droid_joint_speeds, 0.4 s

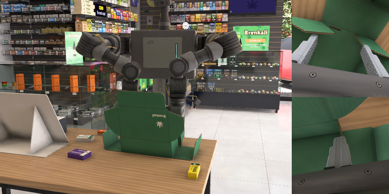R joints 94 10 -120 108 -67 -33 13, 541 -112 90, 48 -4 -87, -9 -100 0, 0. L joints 93 15 -113 96 -67 1 79, 508 123 89, 0 0 -100, 100 -3 0, 82. Torso joints 787. Base. Camera 1850 252 494, -96 -19 -18, -19 98 -1

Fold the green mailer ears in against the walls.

[0.01, -0.01, 0.00, 0.03, -0.02, -0.01, 0.04, 1.00, -0.03, -0.04, -0.01, -0.15, 0.02, 0.02, -0.07, 0.25, 0.001, 0.000, 0.000, 0.000]
